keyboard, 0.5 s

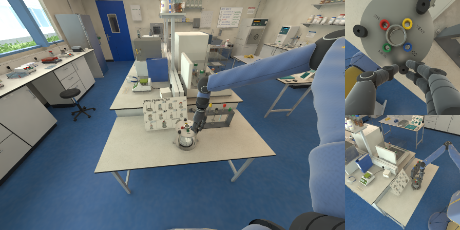R 182 638 585, 0 100 0, 71 0 71, 16, tips 0 -20 177, 15 18 178, -15 19 178. Base. Camera 1642, 0 65 76, 100 0 0

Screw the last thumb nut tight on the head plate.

> a1 w2 e53 x16 thumb 0 17 -7 index 0 -14 -4 middle 0 -14 -5
